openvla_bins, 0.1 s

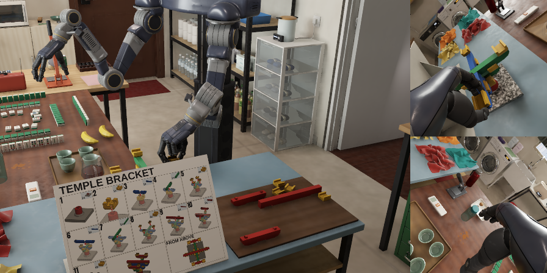R -595 -239 1723, -1 91 42, -68 30 -67, 96, tips 15 -12 123, 21 106 124, 4 106 125, -13 107 122, -28 104 102. L -103 71 1429, -4 91 42, 91 -15 40, 29, tips 15 -24 124, 24 -68 125, 6 -69 125, -10 -42 56, -22 -41 52. Base. Camera 837, 1 -91 -42

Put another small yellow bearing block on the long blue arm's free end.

128 128 128 128 128 128 255 128 128 128 128 128 128 128 128 128 128 128 128 128 128 128 128 128 128 128 128 128 98 128 129 128 128 127 128 128 127 128 128 128 129 128 128 128 128 128 128
